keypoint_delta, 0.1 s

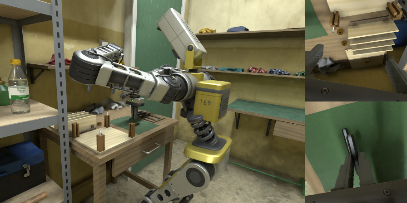R -92 325 1005, 1 100 0, -80 1 61, 10. L -247 148 855, -35 90 25, -82 -17 -55, 110. Base. Camera 1182, 1 22 98, 100 -6 0

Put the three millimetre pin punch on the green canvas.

R498521498491501505507500493 L500500500 B500500500
